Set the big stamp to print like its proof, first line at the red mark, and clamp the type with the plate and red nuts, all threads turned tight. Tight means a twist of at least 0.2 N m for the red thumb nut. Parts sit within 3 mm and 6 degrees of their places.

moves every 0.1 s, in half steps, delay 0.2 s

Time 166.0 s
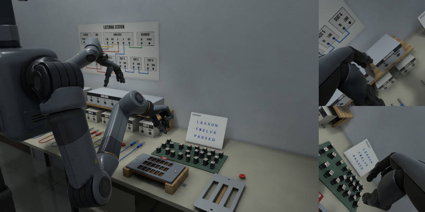C519 R501606477538593499554479582014t517525623i525567625m506544575r487540566e446602380 L435569557500600500439499421096t517513622i529394623m506393625r482393621e342565530

R466526485505526536500e475506507
R472516489502520527500e481504507
R483510494500512517500e490502506
R492504497501504508500
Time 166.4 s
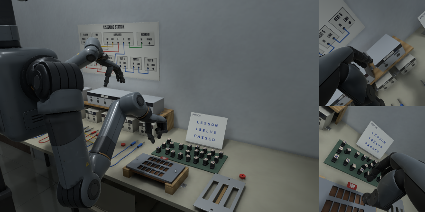C519 R491613473506600500574496567014t517525623i525567625m506544575r487540566e440603382 L435569557500600500439499421096t517513622i529394623m506393625r482393621e342566530

hold
R500500500500500500500
R500500500
hold
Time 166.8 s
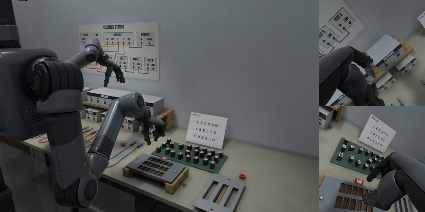C519 R489614472500600500577500564014t517525623i525567625m506544575r487540566e439604382 L435569557500600500439499421096t517513622i529394623m506393625r482393621e342566530

R503504507
R508512521
R516526543497500499500
R525546570497502497500e539500547
R533560590e559494554
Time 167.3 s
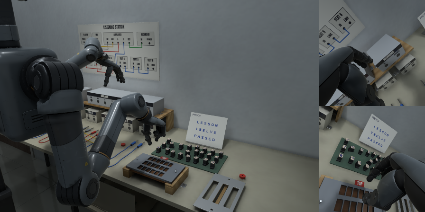C519 R491617477500600499577500564014t517525623i525567625m506544575r487540566e441604386 L435568556500600500439500421096t517513622i529394623m506393625r482393621e342566530

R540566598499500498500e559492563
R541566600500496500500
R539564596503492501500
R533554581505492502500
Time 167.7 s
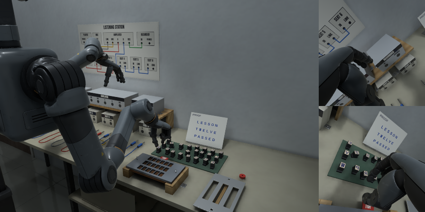C519 R499631497501600497577501564014t517525623i525567625m506544575r487540566e453602400 L435569557500600500439499421096t517513622i529394623m506393625r482393621e342566530

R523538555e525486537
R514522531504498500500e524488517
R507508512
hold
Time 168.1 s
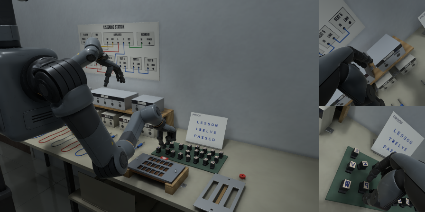C519 R504639511500600499574501567014t517525623i525567625m506544575r487540566e458599409 L435569557500600500439499421096t517513622i529394623m506393625r482393621e341566530

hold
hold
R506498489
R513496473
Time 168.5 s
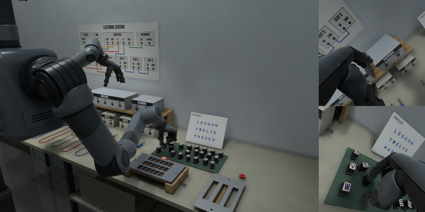C519 R505639511500600500574500567014t517525623i525567625m506544575r487540566e459599409 L435569557500600500439499421096t517513622i529394623m506393625r482393621e342566530

R522492451
R528490434
R530488428
R529488431
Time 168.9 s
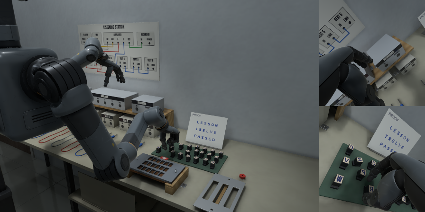C519 R509638501500600500574500567014t517525623i525567625m506544575r487540566e459600401 L435569557500600500439499421096t517513622i529394623m506393625r482393621e342566530

R525490448
R517494466
R509498484
hold
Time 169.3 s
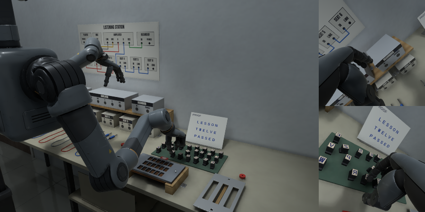C519 R514636490500600501574500567014t517525623i525567625m506544575r487540566e459600392 L435568556500600500439499421096t517513622i529394623m506393625r482393621e342566530

hold
hold
R496500512
R494504530500502500500
R490508557500504500500
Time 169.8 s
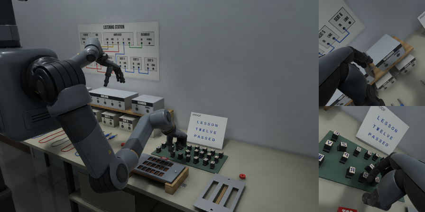C519 R514636489500600500574500567014t517525623i525567625m506544575r487540566e460600392 L435569557500600500439499421096t517513622i529394623m506393625r482393621e342566530

R487510582500506500500
R485512594499506498500
R483512590499506498500
R486508565500504500500e507486557
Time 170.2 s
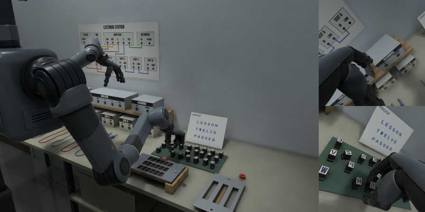C519 R512638503500600500577500564014t517525623i525567625m506544575r487540566e460599407 L435568556500600500439499421096t517513622i529394623m506393625r482393621e342566530

R492504540e516486530
R498502516502502499500e512492510
R500500504
hold
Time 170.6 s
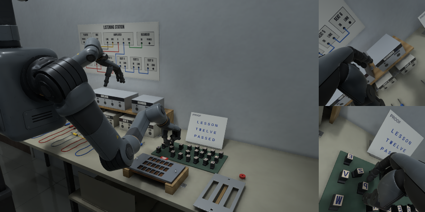C519 R510640516500600499578500562014t517525623i525567625m506544575r487540566e462596415 L435569557500600500439499421096t517513622i529394623m506393625r482393621e341566530

hold
R504506500
R509514501
R511522500
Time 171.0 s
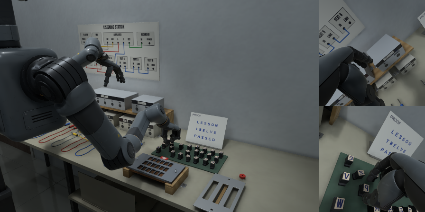C519 R510640516500600500578500562014t517525623i525567625m506544575r487540566e462596415 L435569557500600500439499421096t517513622i529394623m506393625r482393621e342566530

R509528501
R505524502
R503518501t500503500i500496500
Rt500505500i500494500
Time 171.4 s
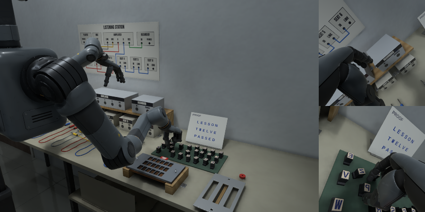C519 R512645516500600500578500562014t517525623i525567625m506544575r487540566e463596416 L435569557500600500439499421096t517513622i529394623m506393625r482393621e342566530

R499502498i500494500
Rt500504500i500494499
Rt500501500i500497499
Rt500504499i499494498m500500498r500500499
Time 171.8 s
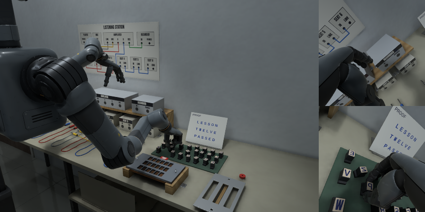C519 R512646516500600500578500562008t517529624i525562625m506544575r487540566e462596416 L435569557500600500439499421096t517513622i529394623m506393625r482393621e342566530

R500498500m500500497r500500497
R500484500t501506499m500500497
R499466498m500500497r500500497
R499448492498500501500m500500497r500500497
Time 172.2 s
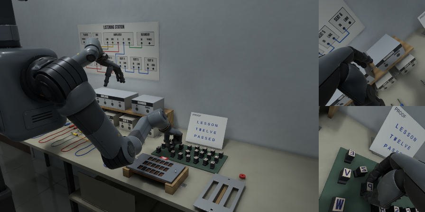C519 R512646516500600500578500562007t516529624i525561625m506544573r487540564e463596416 L435569557500600500439499421096t517513622i529394623m506393625r482393621e342566530

R497440480496498501500m500500497
R491450454493498503500
R487466428489496504500m500500497r500501499
R483472406485496506500
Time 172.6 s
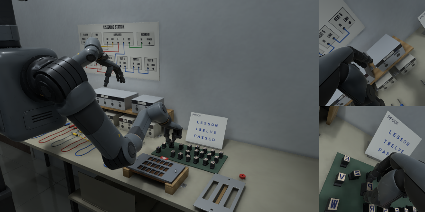C519 R511635513500600498578501563007t517529624i525561625m506544569r487540561e463597413 L435569557500600500439499421096t517513622i529394623m506393625r482393621e342566530

R480472392483496506500e497510426
R475476385484496502500
R475484383486498497500
R472494382488500492500
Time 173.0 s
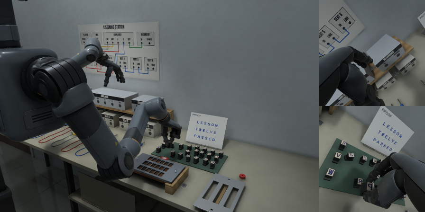C519 R507628492496599488576510564007t517529624i525561625m506544567r487541560e462599397 L435569557500600500439499421096t517513622i529394623m506393625r482393621e342566530

R470500383491500486500
R470504387492502486500
R473504397492502486500
R481504422494500490500
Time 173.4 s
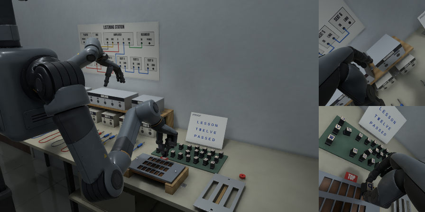C519 R501627467504598481576509564007t517529624i525561625m506544567r487541560e453599374 L435569557500600500439499421096t517513622i529394623m506393625r482393621e342566530

R488504451495500493500
R493502477
Re503496492
hold
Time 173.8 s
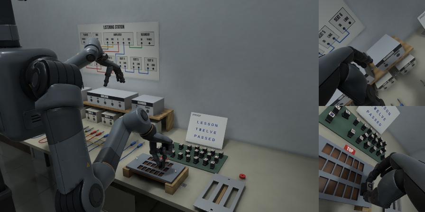C519 R497628452511597478577506563007t517529624i525561625m506544567r487541560e447596363 L435568556500600500439499421096t517513622i529394623m506393625r482393621e342566530

hold
R500518500496504501500
R500534500494506502500
R499532503496504501500
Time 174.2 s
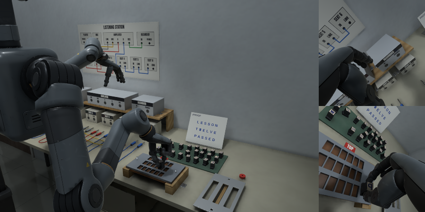C519 R497628452511597477578506563007t517529624i525561625m506544567r487541560e448596363 L435569557500600500439499421096t517513622i529394623m506393625r482393621e342566530

R499522503498502501500
R500514500
R500508500
R499504503
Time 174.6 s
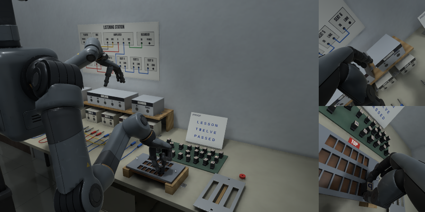C519 R497634452509596474579509560007t517529624i525561625m506544567r487541560e448597364 L435569557500600500439499421096t517513622i529394623m506393625r482393621e342566530

R498502505503500501500
R499504498515500505500
R505508490528500511500
R507510484531500514500
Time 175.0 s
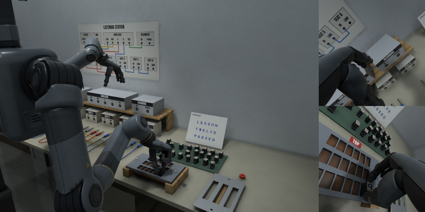C519 R497635453508597476579508561007t516529624i525561625m506544567r487541560e446596363 L435569557500600500439499421096t517513622i529394623m506393625r482393621e342566530

R506510487527500513500
R503506492516500507500
R501502497505500502500
hold
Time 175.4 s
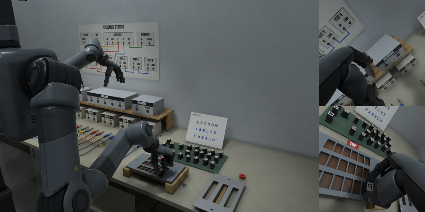C519 R498637451499600496579503562007t517529624i525561625m506544567r487541560e441593356 L435568556500600500439499421096t517513622i529394623m506393625r482393621e342566530

hold
Rt502504499i500496499
Rt501501500i500499500
Rt500499500i500501500
Rt500499500i500501500
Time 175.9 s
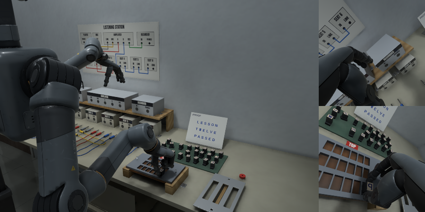C519 R498637451499600497579503562009t517528624i525562625m506544567r487541560e441593356 L435569557500600500439499421096t517513622i529394623m506393625r482393621e342566530

Rt500498500i500502500
Rt500497500i500502500
Ri500502500
Rt500500499i500502500m500500503r500500502
Rt500501500m500500505r500499504
Rm500500506r500499505
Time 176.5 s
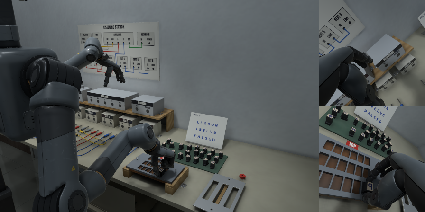C519 R498638451499600497579503562012t517526624i525565625m506544567r487541561e441593356 L435569557500600500439499421096t517513622i529394623m506393625r482393621e342566530

R501496502t500501500
R500482500m500500503r500500502
R503468501t500499500i500502500
R510466509499502498500t500498500r500500501
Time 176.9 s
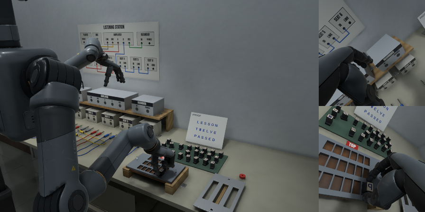C519 R498636451499600497579503562011t517527624i525565625m506544574r487540566e441593356 L435569557500600500439499421096t517513622i529394623m506393625r482393621e342566530

R523472521499504496500
R546484542500506494500
R566494560501510491500e554520567
R580496574499512487500
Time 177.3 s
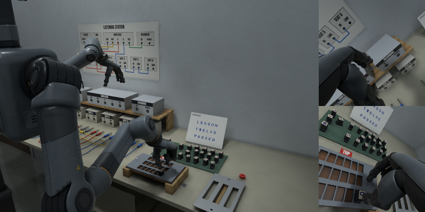C519 R503630456501600497580501559014t517525624i525567625m506544575r487540566e447595361 L435568556500600500439500421096t517513622i529394623m506393625r482393621e342566530

R587498580499514485500
R587498582499514487500
R587500582500512489500
R589506581
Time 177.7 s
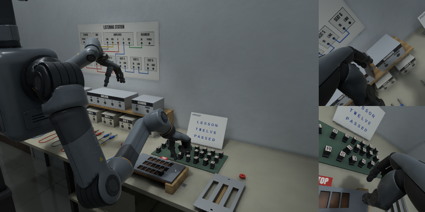C519 R522630472510599495586494551014t517525624i525567625m506544575r487540567e459599381 L435569557500600500439499421096t517513622i529394623m506393625r482393621e342566530

R592516583502500499500
R593522580504494505500e561466586
R592528578506490510500
R588530573505488513500
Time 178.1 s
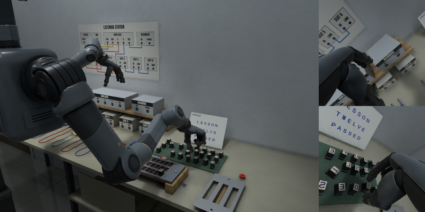C519 R542633490510599496586494550014t517525624i525567625m506544575r487540567e472594401 L435569557500600500439500421096t517513622i529394623m506393625r482393621e341566530

R580528570505488513500
R561520554505490509500
R538512532504494505500
R518506513
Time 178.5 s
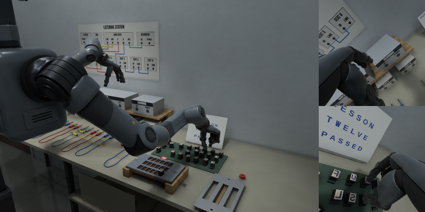C519 R559638504501600499583500556014t517525624i525567625m506544575r487540567e481582421 L435569557500600500439499421096t517513622i529394623m506393625r482393621e341566530

R505502502
hold
hold
R503508501
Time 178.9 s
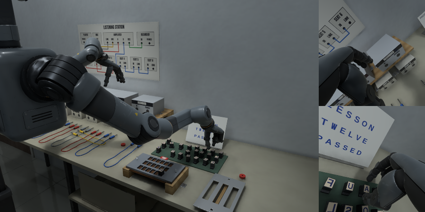C519 R561639506500600500582500557014t517525624i525567625m506544575r487540567e482579425 L435568556500600500439499421096t517513622i529394623m506393625r482393621e342566530

R508516499
R510522498
R510526498
R506524498
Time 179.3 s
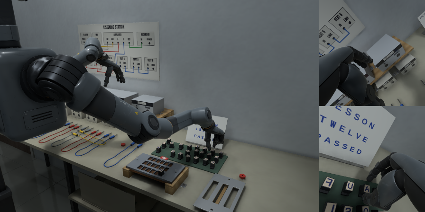C519 R563642506500600500582500557014t517525624i525567625m506544575r487540567e482578427 L435569557500600500439499421096t517513622i529394623m506393625r482393621e342566530

R502516499t500504500i500496500
R499508498t500506500i499494500
R500502500i499494500
Rt500505500i499493500
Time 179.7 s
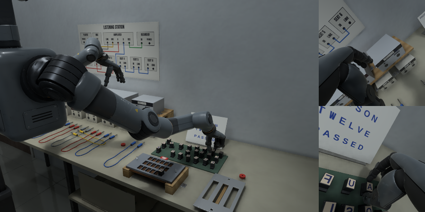C519 R563645505500600500582500557009t517528624i525564625m506544575r487540567e482577429 L435569557500600500439499421096t517513622i529394623m506393625r482393621e342566530

Rt500502500i500496499
Rt501505498i500494497m500500498r500501498
R500498500m500500497r500500497
R500484500t501508498i499493498m500500497r500500497
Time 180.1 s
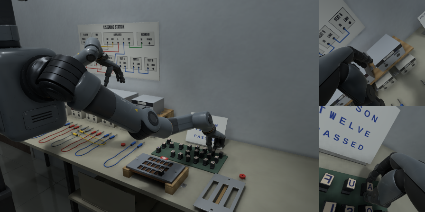C519 R563645505500600500582500557007t516529624i525561625m506544574r487540566e482576430 L435569557500600500439499421096t517513622i529394623m506393625r482393621e342566530

R499468498m500500497r500500497
R495452493
R488444490499498498500i499492498m500500497r500500497
R467454476501494497500
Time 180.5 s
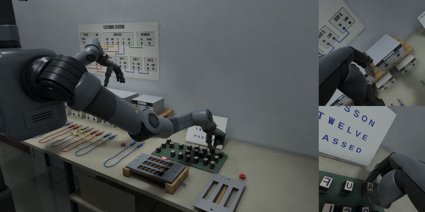C519 R563639505500600500582500557006t516530623i525561625m506544570r487541562e483578426 L435569557500600500439499421096t517513622i529394623m506393625r482393621e342566530

R446472461500490496500
R427480444502488493500m500500499r500501499
R413478435502486493500e466548389
R405480431502484493500e461538388
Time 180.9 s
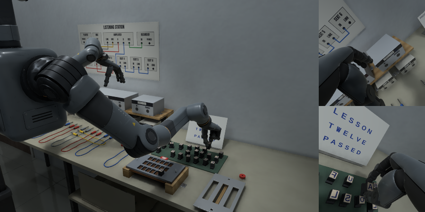C519 R553632498504600501578496562006t516530623i525561625m506544568r487541560e479588409 L435569557499600499439499421096t517513622i529394623m506393625r482393621e342566530

R405482431500486494500e458528396
R405488431496490495500
R403492432492496497500
R404498434487502499500
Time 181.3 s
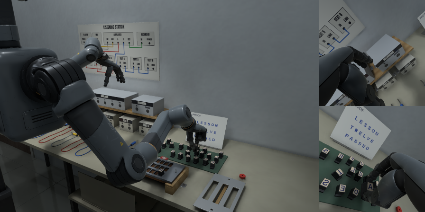C519 R532628483510599501571492569006t516530623i525561625m506544568r487541559e470595386 L435569556500600500439499421096t517513622i529394623m506393625r482393621e342566530

R406502433483506500500
R407504435483508500500
R407506435483508500500
R410506438481508501500
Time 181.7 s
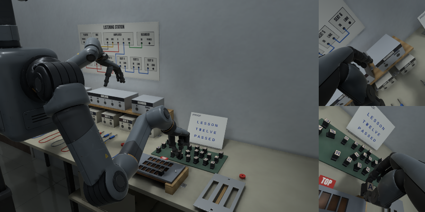C519 R512627468512599491574498568006t516530623i525561625m506544568r487541559e458597373 L435569557500600500439499421096t517513622i529394623m506393625r482393621e342566530

R418506442483508500500
R439504457487506501500e474494471
R460504473492504501500
R482504487494502502500
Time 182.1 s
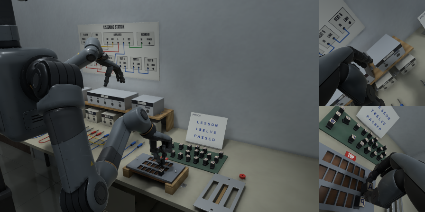C519 R495628456511597480577504564006t516530623i525561625m506544568r487541559e449596365 L435568556500600500439499421096t517513622i529394623m506393625r482393621e342566530

hold
hold
hold
R496514501501502497500
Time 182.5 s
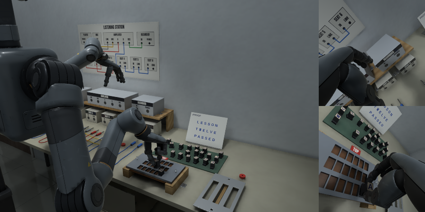C519 R493628455510597477578506563006t516530623i525561625m506544568r487541559e448596364 L435569557500600500439499421096t517513622i529394623m506393625r482393621e342566530

R494528502500504496500
R497530503
R499522503
R500514500t502507499m500500499
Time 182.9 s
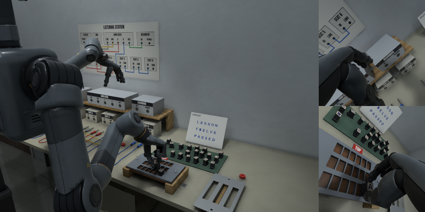C519 R492633455512597477579505561006t516530623i525561625m506544568r487541559e447597364 L435569556500600500439499421096t517513622i529394623m506393625r482393621e342566530

R500508500
R499504503
R498502505504500500500
R500504500516500507500
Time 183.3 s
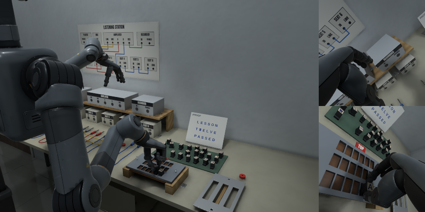C519 R492635455512597477579505561006t516530624i525561625m506544567r487541559e447597364 L435569556500600500439499421096t517513622i529394623m506393625r482393621e342566530

R505506490528500511500
R507510484531500514500
R508512486527500513500
R504506494516500509500
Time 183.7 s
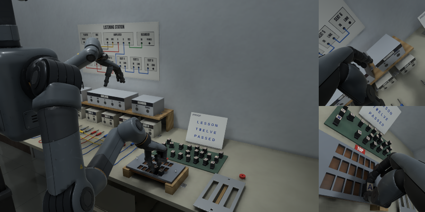C519 R492636454505600494579500562006t516529624i525560625m506544567r487541559e442594357 L435568556500600500439499421096t517513622i529394623m506393625r482393621e342566530

R501502497
R500502500
hold
Rt502506499i499495499
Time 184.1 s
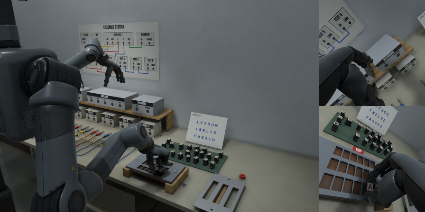C519 R493637454501600501579499562006t516530624i525560625m506544567r487541559e441592354 L435569557500600500439499421096t517513622i529394623m506393625r482393621e342566530

Rt501502500i500498500
Rt500499500i500501500
Rt500498500
Rt500498500i500502500
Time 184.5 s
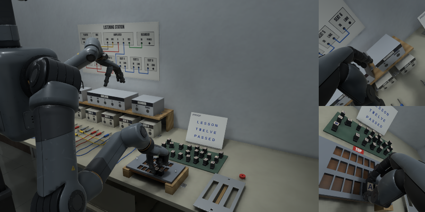C519 R493637454501600501579499562007t516529624i525562626m506544567r487541559e441592354 L435569556500600500439499421096t517513622i529394623m506393625r482393621e342566530

Rt500498500i500502500
Rt500496500i500504500
Rt500499499i500503499m500500503r500499503
Rt501501499m500500506r500499505
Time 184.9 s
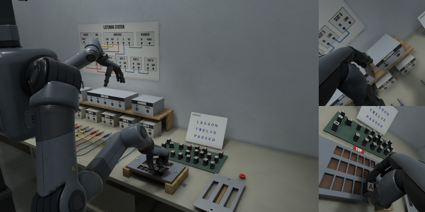C519 R493637454501600501579499562012t516526624i525564626m506544567r487541559e441592354 L435569557500600500439499421096t517513622i529394623m506393625r482393621e342566530

Rm500500506r500499505
Rm500500504r500500504
R500498500m500500503
R500496500
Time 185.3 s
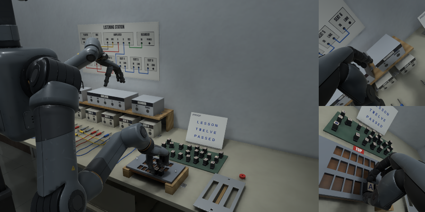C519 R493637454501600501579499562012t517527623i525566625m506544573r487540565e441592354 L435569557500600500439499421096t517513622i529394623m506393625r482393621e342566530

R500482500r500500501
R503470501t500498500i500502500
R508468505499502498500
R520472514499506496500i500501500
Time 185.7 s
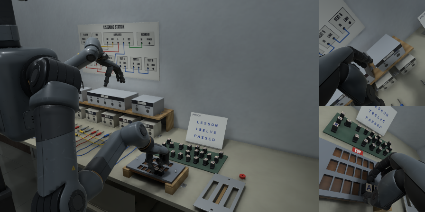C519 R493634454501600501579499562012t517526623i525567625m506544575r487540567e441592354 L435569557500600500439499421096t517513622i529394623m506393625r482393621e342566530

R541482529497512493500
R562494545498516490500e541526561
R577498556498520488500e547526578
R588498561497522486500e550522590
